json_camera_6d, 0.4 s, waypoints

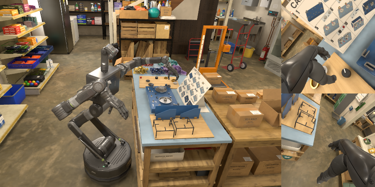R -142 130 1226, -3 87 49, 97 15 -21, 96, tips 15 -12 123, 21 106 124, 4 106 125, -13 107 122, -28 104 102. L 339 -153 2062, -4 87 49, -96 -17 22, 59, tips 15 -10 124, 24 -84 125, 6 -84 125, -10 -40 66, -21 -39 59. Base. Camera 962, 3 -87 -49
{"right": {"position": [-0.142, 0.130, 1.226], "rotation": [0.260, -0.467, 0.845, 0.965, 0.153, -0.212], "gripper": 0.096, "thumb": [0.015, -0.012, 0.123], "index": [0.021, 0.106, 0.124], "middle": [0.004, 0.106, 0.125], "ring": [-0.013, 0.107, 0.122], "little": [-0.028, 0.104, 0.102]}, "left": {"position": [0.339, -0.153, 2.062], "rotation": [-0.270, 0.459, -0.846, -0.962, -0.167, 0.216], "gripper": 0.059, "thumb": [0.015, -0.010, 0.124], "index": [0.024, -0.084, 0.125], "middle": [0.006, -0.084, 0.125], "ring": [-0.010, -0.040, 0.066], "little": [-0.021, -0.039, 0.059]}, "base": [0.000, 0.000, 0.000]}

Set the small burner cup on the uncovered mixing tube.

{"right": {"position": [-0.142, 0.130, 1.227], "rotation": [0.260, -0.467, 0.845, 0.965, 0.153, -0.212], "gripper": 0.096, "thumb": [0.015, -0.012, 0.123], "index": [0.021, 0.106, 0.124], "middle": [0.004, 0.106, 0.125], "ring": [-0.013, 0.107, 0.122], "little": [-0.028, 0.104, 0.102]}, "left": {"position": [0.383, -0.159, 2.129], "rotation": [-0.165, 0.477, -0.863, -0.986, -0.108, 0.129], "gripper": 0.059, "thumb": [0.015, -0.009, 0.124], "index": [0.024, -0.084, 0.125], "middle": [0.006, -0.084, 0.125], "ring": [-0.010, -0.040, 0.066], "little": [-0.022, -0.039, 0.059]}, "base": [0.000, 0.000, 0.000]}
